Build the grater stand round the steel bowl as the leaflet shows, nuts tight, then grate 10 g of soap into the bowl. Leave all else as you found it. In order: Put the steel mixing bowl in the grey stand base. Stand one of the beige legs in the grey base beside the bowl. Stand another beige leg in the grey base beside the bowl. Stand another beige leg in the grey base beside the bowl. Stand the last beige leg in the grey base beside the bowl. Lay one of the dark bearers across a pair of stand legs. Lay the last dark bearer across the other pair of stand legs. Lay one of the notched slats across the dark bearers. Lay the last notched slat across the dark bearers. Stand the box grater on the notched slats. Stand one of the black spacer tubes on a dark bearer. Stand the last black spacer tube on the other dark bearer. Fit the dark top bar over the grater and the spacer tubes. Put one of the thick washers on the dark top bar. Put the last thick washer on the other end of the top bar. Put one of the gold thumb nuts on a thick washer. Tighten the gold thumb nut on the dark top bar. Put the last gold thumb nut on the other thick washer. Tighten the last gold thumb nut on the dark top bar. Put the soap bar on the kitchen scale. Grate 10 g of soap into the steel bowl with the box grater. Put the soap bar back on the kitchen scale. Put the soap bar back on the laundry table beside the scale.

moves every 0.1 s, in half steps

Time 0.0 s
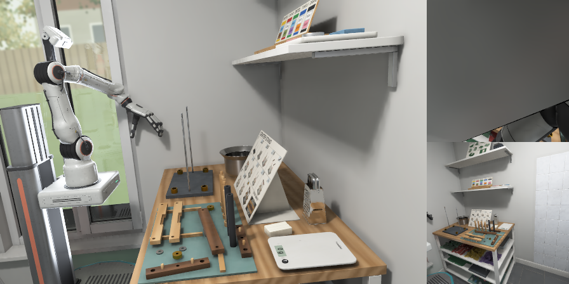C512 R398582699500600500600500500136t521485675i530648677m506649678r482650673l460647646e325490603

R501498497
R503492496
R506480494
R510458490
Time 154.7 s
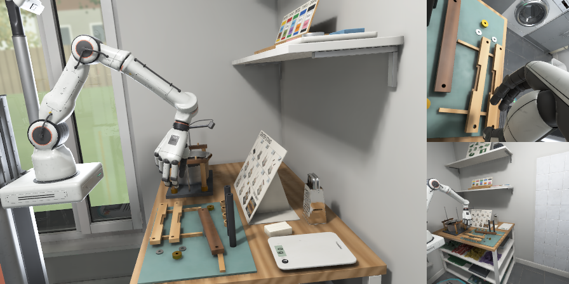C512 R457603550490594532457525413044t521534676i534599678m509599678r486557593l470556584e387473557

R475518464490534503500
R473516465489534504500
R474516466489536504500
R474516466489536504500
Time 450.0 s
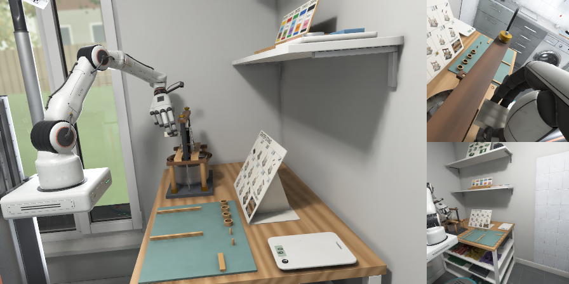C512 R447568635518598499502499400044t520535676i533599678m509600678r485561579l469559572e383480580

R501462497
hold
hold
hold
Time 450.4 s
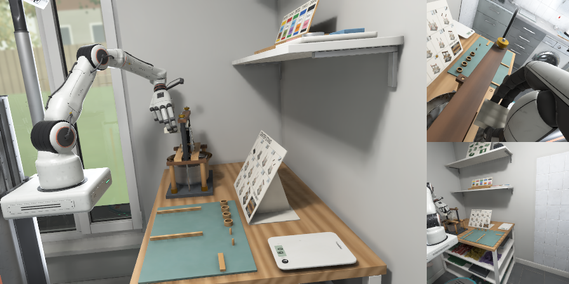C512 R447565635518598499502499400044t520535676i533599678m509600678r485561579l469559572e382479579

R509498500
R518512499
R511578499
R501622497
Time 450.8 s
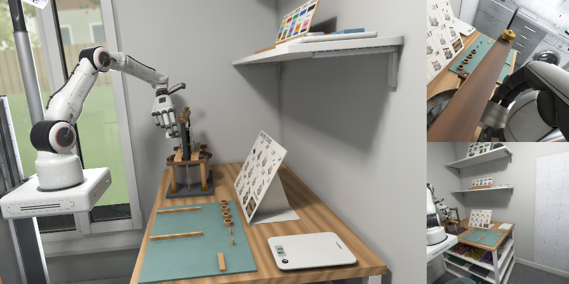C512 R449571635518598499501499400044t520535676i533599678m509600677r485561579l469559572e384482581

R505530497
R511414499
R508466498
R503578496
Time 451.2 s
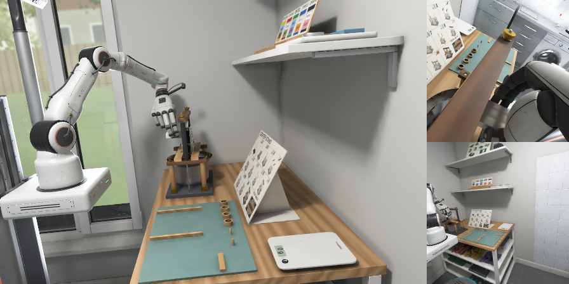C512 R448575635518598499501499400044t520535676i533599678m509600677r485561579l469559572e384481581

R506528499
R511416499
R509466495
R502578495
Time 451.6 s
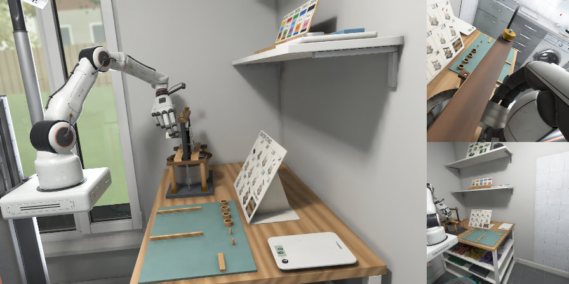C512 R448575635518598499501499400044t520535676i533599678m508600677r485561579l469559572e384481581

R506528499
R512414500
R507466496
R502580495
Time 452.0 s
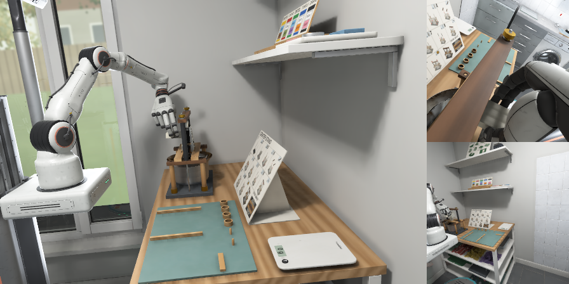C512 R448575635518598499501499400044t520535676i533599678m509600677r485561579l469559572e384481581

R506528499
R512414500
R507464496
R502578495
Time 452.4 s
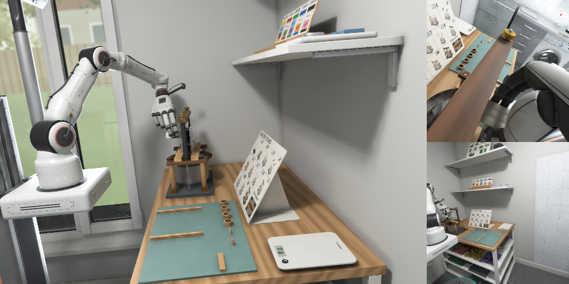C512 R449571635518598500501499400044t520535676i533599678m509600677r485561579l469559572e384481581

R506528499
R512416500
R507466496
R502578495
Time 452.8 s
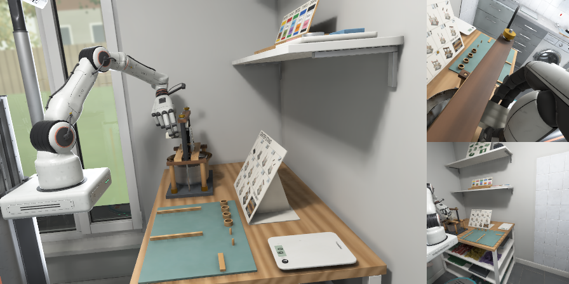C512 R448575635518598499501499400044t520535676i533599678m509600677r485561579l469559572e384481581

R506528499
R511416499
R507466496
R503576496
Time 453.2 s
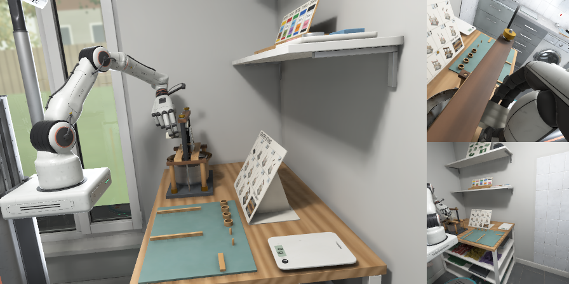C512 R448575635518598499501499400044t520535676i533599678m509600677r485561579l469559572e384481581

R506526499
R511414499
R507466496
R502580495
